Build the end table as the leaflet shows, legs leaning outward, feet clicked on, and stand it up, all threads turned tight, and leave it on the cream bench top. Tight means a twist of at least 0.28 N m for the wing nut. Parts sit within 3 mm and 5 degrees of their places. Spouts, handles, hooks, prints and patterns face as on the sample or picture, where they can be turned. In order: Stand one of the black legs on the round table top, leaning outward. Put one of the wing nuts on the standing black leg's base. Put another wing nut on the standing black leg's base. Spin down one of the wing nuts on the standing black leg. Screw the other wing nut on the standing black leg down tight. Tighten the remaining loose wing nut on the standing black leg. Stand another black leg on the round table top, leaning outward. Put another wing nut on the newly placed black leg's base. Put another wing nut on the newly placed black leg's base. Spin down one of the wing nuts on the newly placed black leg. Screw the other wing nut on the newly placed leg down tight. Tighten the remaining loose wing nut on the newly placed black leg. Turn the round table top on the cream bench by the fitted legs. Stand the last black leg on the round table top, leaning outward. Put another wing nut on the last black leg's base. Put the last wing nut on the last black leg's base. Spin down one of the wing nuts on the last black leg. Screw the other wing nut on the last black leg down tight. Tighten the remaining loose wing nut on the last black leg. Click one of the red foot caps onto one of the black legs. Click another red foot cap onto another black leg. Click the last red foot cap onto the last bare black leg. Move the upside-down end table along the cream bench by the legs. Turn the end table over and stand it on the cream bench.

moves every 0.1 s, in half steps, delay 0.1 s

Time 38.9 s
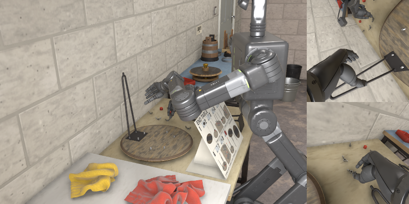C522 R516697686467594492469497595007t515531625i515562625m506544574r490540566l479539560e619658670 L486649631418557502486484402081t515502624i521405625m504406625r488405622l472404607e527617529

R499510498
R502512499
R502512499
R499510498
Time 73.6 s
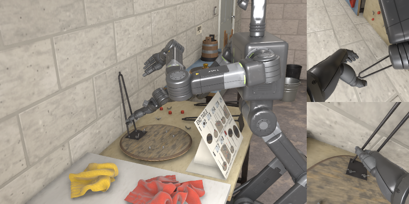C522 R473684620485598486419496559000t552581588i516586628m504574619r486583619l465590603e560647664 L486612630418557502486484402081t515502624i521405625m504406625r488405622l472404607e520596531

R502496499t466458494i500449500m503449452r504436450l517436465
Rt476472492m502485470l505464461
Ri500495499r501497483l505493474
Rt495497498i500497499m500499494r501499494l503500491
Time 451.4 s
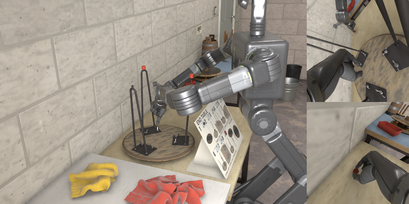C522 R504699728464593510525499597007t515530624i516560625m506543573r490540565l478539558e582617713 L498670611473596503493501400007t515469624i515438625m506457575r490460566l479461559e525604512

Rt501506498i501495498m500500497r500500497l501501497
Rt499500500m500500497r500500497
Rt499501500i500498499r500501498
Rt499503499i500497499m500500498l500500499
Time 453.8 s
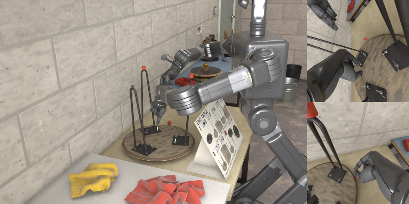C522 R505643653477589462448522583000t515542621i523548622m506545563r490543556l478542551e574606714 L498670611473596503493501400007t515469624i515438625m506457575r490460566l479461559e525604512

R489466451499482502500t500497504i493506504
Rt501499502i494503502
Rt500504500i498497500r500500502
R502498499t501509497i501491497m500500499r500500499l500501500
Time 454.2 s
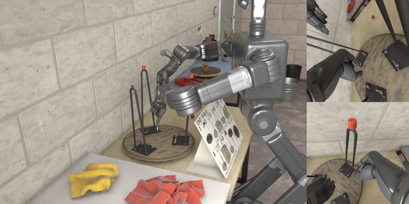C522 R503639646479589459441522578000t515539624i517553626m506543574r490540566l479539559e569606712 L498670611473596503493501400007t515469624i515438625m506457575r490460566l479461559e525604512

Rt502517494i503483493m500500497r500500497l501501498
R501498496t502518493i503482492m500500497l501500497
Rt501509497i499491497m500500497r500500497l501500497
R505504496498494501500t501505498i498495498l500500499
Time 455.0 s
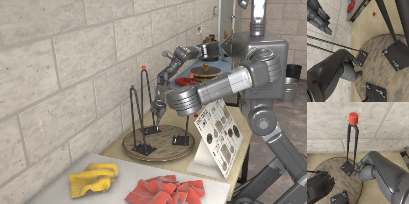C522 R506643646483587453431524569005t515532624i516562626m506543573r490540564l479539557e578604716 L498670611473596503493501400007t515469624i515438625m506457575r490460566l479461559e525604512

R556572507484446511500i499506499r500500502
R566576521487452514500t500498500
R570572537493464519500
R574568552498476517500
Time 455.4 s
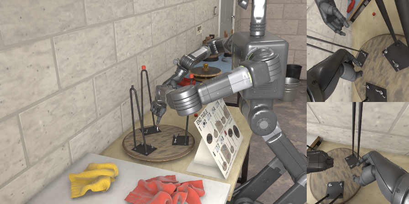C522 R518659649494581441410521538021t515522624i515571625m506543575r490540566l478539559e596596723 L498670611473596503493501400007t515469624i515438625m506457575r490460566l479461559e525604512

R574560565506486515500
R573552571511492511500
R570546574517498508500
R569542577521500502500
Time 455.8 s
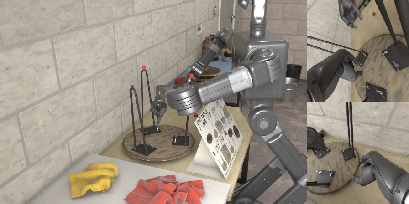C522 R532670662491584446406512533021t515522624i515571625m506543575r490540566l478539559e606583724 L498670611473596503493501400007t515469624i515438625m506457575r490460566l479461559e525604512

R565538580527502499500
R564536582529504498500
R562534583531504498500
R562534583532506497500
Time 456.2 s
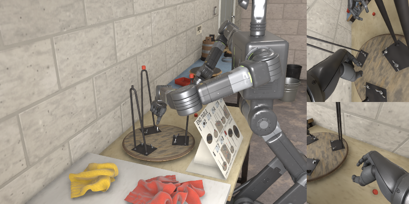C522 R543677676491591460407507536021t515522624i515571625m506543575r490540566l478539559e610575724 L498670611473596503493501400007t515469624i515438625m506457575r490460566l479461559e525604512

R560534583534506497500
R556538574530506496500
R544546561524504496500t501501500
R530550540516502498500
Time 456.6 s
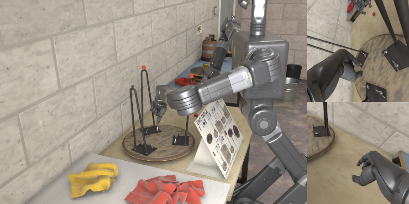C522 R555685694492598480409501541021t515522624i515571625m506543575r490540566l478539559e611573724 L498670611473596503493501400007t515469624i515438625m506457575r490460566l479461559e525604512

R516548520
R506536507504500499500
R502518499
hold
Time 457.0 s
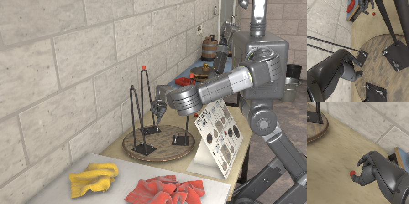C522 R557693697493598484409500541020t515523624i515571625m506543575r490540566l478539559e610579724 L498670611473596503493501400007t515469624i515438625m506457575r490460566l479461559e525604512

R499498498
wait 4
R499498498
R498498499
hold
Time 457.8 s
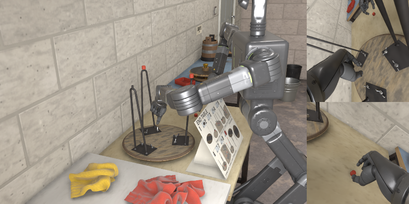C522 R557693697493599484409500541020t515523624i515571625m506543575r490540566l478539559e610579724 L498670611473596503493501400007t515469624i515438625m506457575r490460566l479461559e525604512

hold
hold
R501506498
R503514497
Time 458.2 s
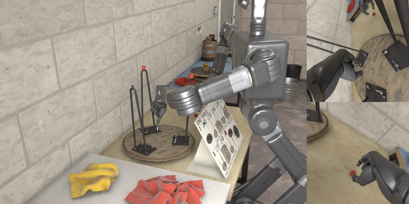C522 R557694697493599484409500541020t515523624i515571625m506543575r490540566l478539559e610579724 L498670611473596503493501400007t515469624i515438625m506457575r490460566l479461559e525604512

R505522496
R505524496
R503524497
R501520498
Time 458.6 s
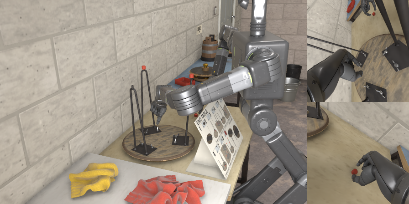C522 R558698696493598484409500541020t515523624i515571625m506543575r490540566l478539559e608584724 L498670611473596503493501400007t515469624i515438625m506457575r490460566l479461559e525604512

R499514498
R499508498
hold
R500500500
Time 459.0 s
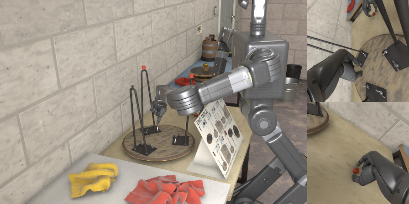C522 R558701696493599484409500541019t515523624i515571625m506543575r490540566l478539559e608586724 L498670611473596503493501400007t515469624i515438625m506457575r490460566l479461559e525604512

Rt500501500i500498500
Rt500504500i500496500
Ri500496500
Rt500503500i500496500
Rt500503500i500496500
Ri500496500
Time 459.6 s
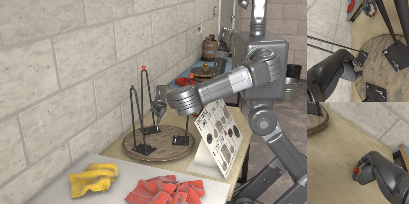C522 R558701696493599484409500541013t516527624i515567625m506543574r490540566l478539559e608586724 L498670611473596503493501400007t515469624i515438625m506457575r490460566l479461559e525604512

Rt499503500i500496500
Rt499503500i500496500
Rt500503500i501495500
Ri501496499
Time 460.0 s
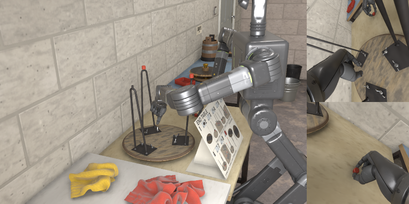C522 R558700696493599484409500541009t515529624i515563626m506543574r490540566l478539559e608586724 L498670611473596503493501400007t515469624i515438625m506457575r490460566l479461559e525604512

Rt501510497i501489496m500500497r500501498l501500498
Rt502518494i502482493r500500497
Rt502520493i503482493m500500497r500500497l501500497
Rt502521493i503481493m500500497r500500497
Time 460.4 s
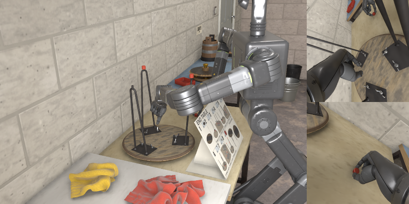C522 R558700697493599484409500541007t515531624i515561625m507544572r490540564l479539557e608586724 L498670611473596503493501400007t515469624i515438625m506457575r490460566l479461559e525604512

Ri503480492m500500497r500500497l501500498
Ri504480492m500500497r500500497l500500498
Rt503521493i504479492m500500497r500500497l500500498
Rm500500497l500501498
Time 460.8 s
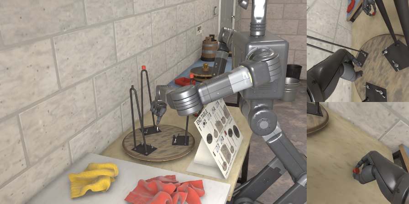C522 R558701696493599484409500541006t515531624i517560625m507544568r490540560l479539554e608586724 L498670611473596503493501400007t515469624i515438625m506457575r490460566l479461559e525604512

Rt502516495i501484494m500500497r500501497l500501498
Rt502513497i500488496m500500497l500501498
Rt502510497i500490497m500500497
R499502498t502509498i501492498m500501498r500501499l500501499
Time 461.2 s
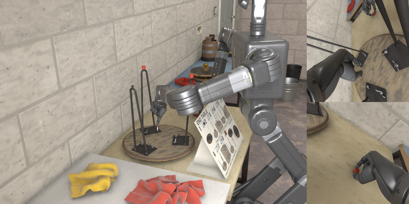C522 R558701696493599484409500541007t515530624i516561625m507544564r490541557l478540552e608586724 L498670611473596503493501400007t515469624i515438625m506457575r490460566l479461559e525604512

R499504498t501507498i501493498
Rt501506498i501494498r499502500
Rt501505499m500500501l500500501
R501502498i501495499m500500502r500500501
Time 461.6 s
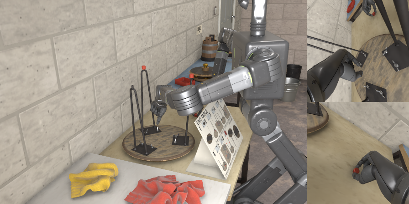C522 R557701696493599484409500541008t516530624i515561625m507545563r490542557l478541551e608586724 L498670611473596503493501400007t515469624i515438625m506457575r490460566l479461559e525604512

Rt500505499i500496499m500499502r500499502l501500502
R501498498t500507498i501494498m500499503l501499502
R496478495501502502500t501512497i502489497m500500502
R487456489501504504500t501517495i503484494m500501500r500501499l500500499
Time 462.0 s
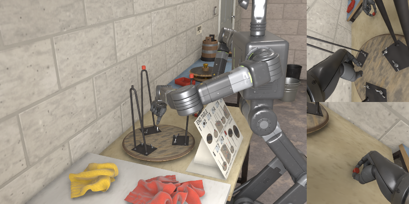C522 R558701696493599484409500541008t516530624i516562625m507544566r490542559l479541553e608586724 L498670611473596503493501400007t515469624i515438625m506457575r490460566l479461559e525604512

R463442473501508510500i502483494m500501498r500501498
R442444456500512516500i502483494m500500497l500501498
R423450440500516521500m500500498r500501498
R416456434500516521500
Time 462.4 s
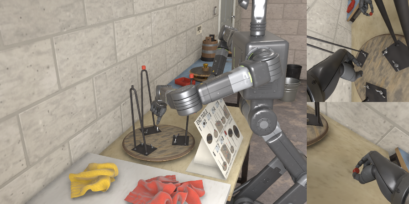C522 R548690690483597486413491548007t516531624i515561625m507545563r490543557l478541551e607585724 L498670611473596503493501400007t515469624i515438625m506457575r490460566l479461559e525604512

R412454429499514519500
R416448428500510515500
R422442426499506511500
R426440425498504507500e456546489
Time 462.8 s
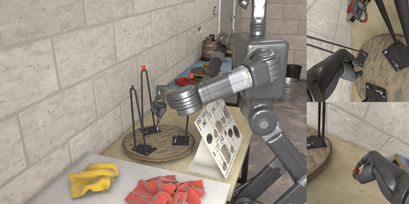C522 R531681676472595487418483554007t516531624i515561625m507545563r490543556l478542551e602596723 L498670611473596503493501400007t515469624i515438625m506457575r490460566l479461559e525604512

R429438424497500505500e446540486
R429434422497498503500e441540483
R431432423498496499500
R433432423498496499500
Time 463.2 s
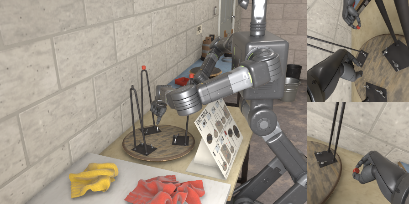C522 R519670664470594485418482554007t516531624i515561625m507545563r490543556l478542551e591604720 L498670611473596503493501400007t515469624i515438625m506457575r490460566l479461559e525604512

R435430422498494499500
R439428421497494497500
R441428421499492496500
R443428420499490496500e409512455
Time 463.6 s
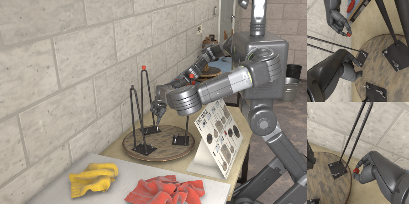C522 R507657649473595482416485552007t516531624i515561625m507545563r490543556l478542551e576610713 L498670611473596503493501400007t515469624i515438625m506457575r490460566l479461559e525604512

R444426418499488496500e405502449
R446422417501488496500e407496447
R451422418501486496500e411490439
R454422417503486495500e412482435
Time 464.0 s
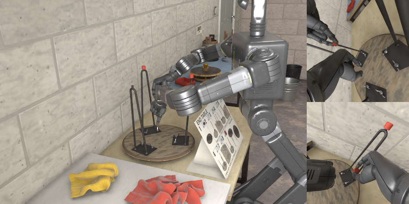C522 R495642632478595480411488544007t516531624i515561625m507545563r490543556l478542551e558610703 L498670611473596503493501400007t515469624i515438625m506457575r490460566l479461559e525604512

R456422417502484493500
R458422414502482493500
R458420416502480493500
R460418414505480495500
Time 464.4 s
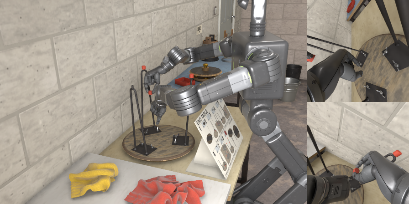C522 R488629618484596479407492535007t516531624i515561625m507545563r490543556l478542551e543605690 L498670611473596503493501400007t515469624i515438625m506457575r490460566l479461559e525604512

R460420416505480495500
R462418413505480495500e442444418
R462420415504480493500e449436419
R465420416504480493500
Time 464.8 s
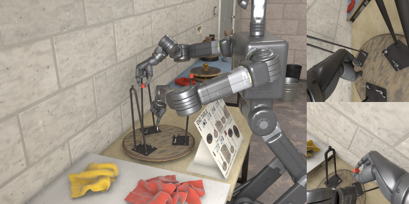C522 R480614602491598481403495522007t516531624i515561625m507545563r490543556l478542551e531594674 L498670611473596503493501400007t515469624i515438625m506457575r490460566l479461559e525604512

R466430422502482493500
R471444433503484495500
R479474452501488498500
R488500470502492499500
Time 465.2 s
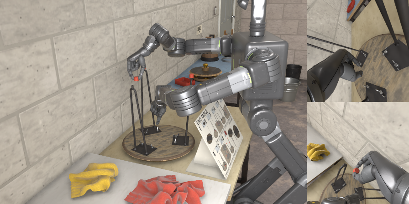C522 R473602587498599483400500509007t516531624i515561625m507545563r490543556l478542551e526586661 L498670611473596503493501400007t515469624i515438625m506457575r490460566l479461559e525604512

R494510487
hold
R502500501
hold
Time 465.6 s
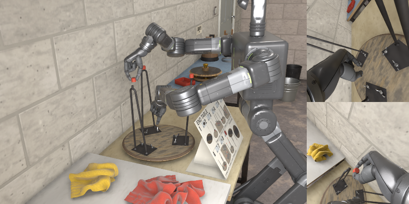C522 R472603585498599483400500508007t516531624i515561625m507545563r490543556l478542551e526586659 L498670611473596503493501400007t515469624i515438625m506457575r490460566l479461559e525604512

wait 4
R504498501
hold
R504498501
hold
hold
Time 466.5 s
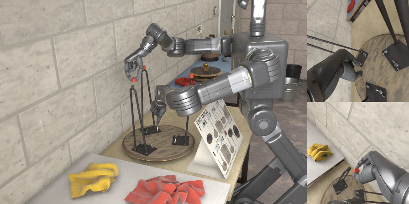C522 R473604585498599483400500508007t516531624i515561625m507545563r490543556l478542551e526587660 L498670611473596503493501400007t515469624i515438625m506457575r490460566l479461559e525604512

R502498493
R500496485
R498496478
R498496476
R496498476
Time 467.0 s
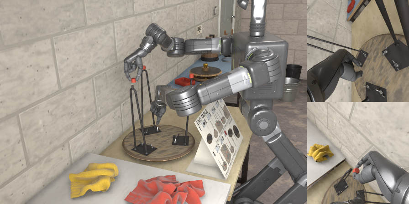C522 R472603582498599483400500508007t516531624i515561625m507545563r490543556l478542551e525586657 L498670611473596503493501400007t515469624i515438625m506457575r490460566l479461559e525604512

R497500480
R499504488t501517495i503484495
R500506494
hold
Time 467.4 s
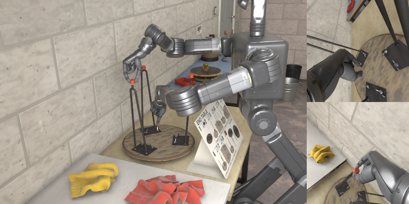C522 R471605579498599483400500508007t515531624i516561626m507545563r490543556l478542551e525586654 L498670611473596503493501400007t515469624i515438625m506457575r490460566l479461559e525604512

R502502499
hold
hold
hold
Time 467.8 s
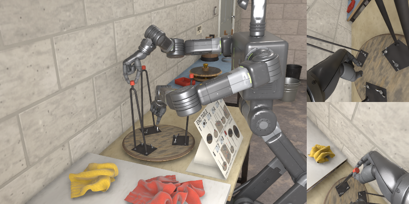C522 R471605579498599483400500508007t515532624i516561626m507545563r490543556l478542551e525587654 L498670611473596503493501400007t515469624i515438625m506457575r490460566l479461559e525604512

hold
R502500501
R502504501
R504508501
R504508499
R502508499
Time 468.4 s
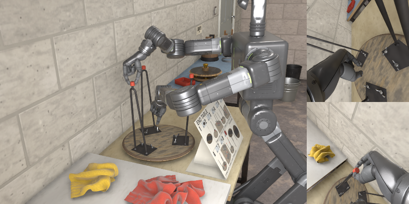C522 R471606579498599483400499508007t515532624i516562626m507545563r490543556l478542551e525587654 L498670611473596503493501400007t515469624i515438625m506457575r490460566l479461559e525604512

R502510499
R502508501
R502508501
R502508501
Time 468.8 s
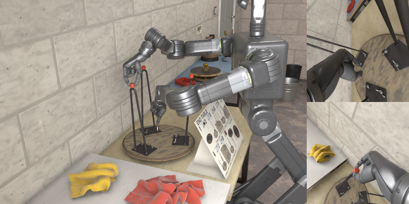C522 R471608579498599483400499508007t515532624i516561626m507545563r490543556l478542551e525588654 L498670611473596503493501400007t515469624i515438625m506457575r490460566l479461559e525604512

R502508501
R502498499500500500500
R502498501
hold
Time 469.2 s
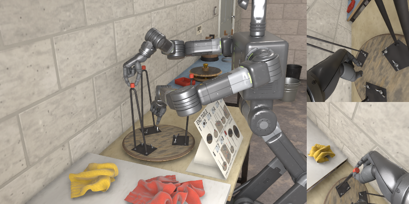C522 R471608579498599483400499508007t515532624i516561626m507545563r490543556l478542551e525589654 L498670611473596503493501400007t515469624i515438625m506457575r490460566l479461559e525605512

Rt503516495i502483494m500500499
hold
hold
R502502501499500498500
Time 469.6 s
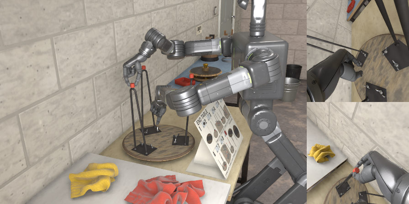C522 R471608579498599483400499508007t516532624i516561626m507545562r490543556l478542551e525589655 L498670611473596503493501400007t515469624i515438625m506457575r490460566l479461559e525605512

Rt503526489i504473488m500500501
R502506501t505538480i507462478
R502510501t505539479i507461477
R502516501t505539479i507460476
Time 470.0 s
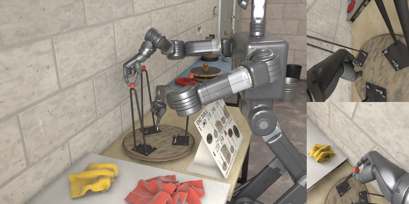C522 R471608579498598482400500508005t516533623i516561626m507545563r490543556l478542551e525589655 L498670611473596503493501400007t515469624i515438625m506457575r490460566l479461559e525604512

R502520501
R502524501t505538480i508460477m500500499
R501526502
Ri508458476
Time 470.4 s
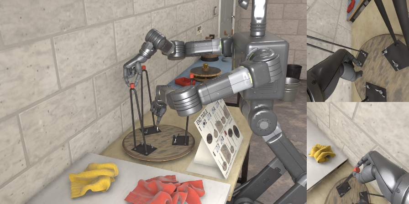C522 R471609579497598482400499508004t516534623i516562626m507545562r490543556l478542551e525590655 L498670611473596503493501400007t515469624i515438625m506457575r490460566l479461559e525605512

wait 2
R501518502
R501510502
R501504502
R501498502
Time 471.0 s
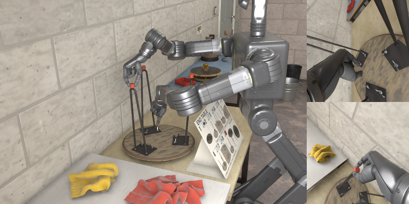C522 R471608579498598482400499508004t516534623i516562626m507545562r490543556l478542551e525589654 L498670611473596503493501400007t515469624i515438625m506457575r490460566l479461559e525605512

R501496502
R501494502
R503492503
hold
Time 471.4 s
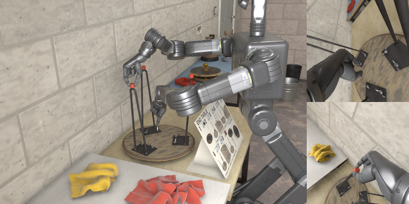C522 R471608579499599483400500508005t516534623i516562626m507545562r490543556l478542551e525589654 L498670611473596503493501400007t515469624i515438625m506457575r490460566l479461559e525605512

hold
hold
Lt500501500i500497500
R501494502 Lt500510502i500486502m500499509r500501505l500500501
Lt500525502i500475502m498487533r499498527l501502514
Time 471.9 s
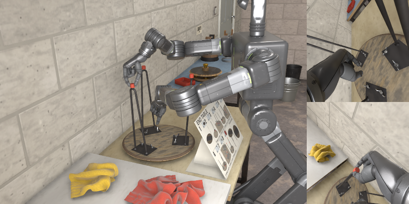C522 R471608579499598483400500508005t516534623i516562626m507545562r490543556l478542551e525589654 L498670611473596503493501400009t515470625i515436626m506457575r490460566l479461559e525604512

Lt500535500i503466500m497456547r497473550l499490538
Lt501532497i505472497m498443537r496440547l494458546
Li505483496m500459514r499443525l492436526
Lt500508498m501478501r501468505l492448503
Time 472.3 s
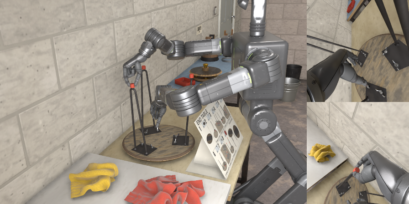C522 R471608579499598483400500508005t516534623i516562626m507545562r490543556l478542551e525589654 L498670611473596503493501400094t515510624i520397625m504404626r487409624l473422610e525604512

Lm500490499r501485498l499474493
Lr500491498l501492496
R502498501
Lm500499500
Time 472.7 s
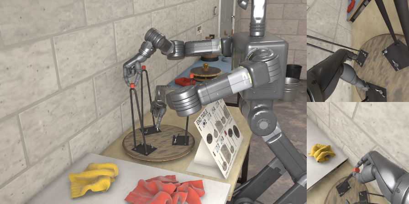C522 R471608579498598483400500508005t516534623i516562626m507545562r490543556l478542551e525589654 L498670611473596503493501400096t515512623i521398625m504394625r488394621l472396602e525604512

hold
hold
hold
R502498501500500500500
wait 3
Rt503527489i505471488
R502494501t501507498i501493498
Rt500499500i500501500
R503494503i500502500
